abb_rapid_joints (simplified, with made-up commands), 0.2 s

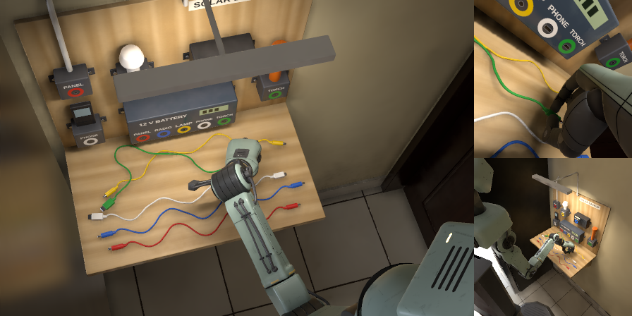R joints 11 7 98 -31 -77 31, 573 -199 935, -12 -18 -98, 69 -72 5, 0, tips 22 42 129, 25 66 131, 8 54 75, -14 51 67. Torso joints 789. Base. Camera 134 317 2405, 29 -32 -90, -64 -76 7
MoveAbsJ [11.0,7.4,97.5,-31.4,-77.4,30.8], v10, fine, tool0;
g_MoveTo 0.0;
Set_thumb [22.2,41.8,128.9];
Set_index [24.6,66.4,131.3];
Set_middle [8.3,53.6,75.3];
Set_ring [-13.7,51.2,67.2];
Set_torso [789.2];
Set_base [0.0,0.0,0.0];

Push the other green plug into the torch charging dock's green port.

MoveAbsJ [13.2,7.1,98.3,-26.5,-74.9,21.9], v100, fine, tool0;
Set_thumb [23.0,46.8,126.8];
Set_index [25.6,61.1,128.2];
Set_middle [8.3,53.6,75.1];
Set_ring [-13.7,51.2,67.1];
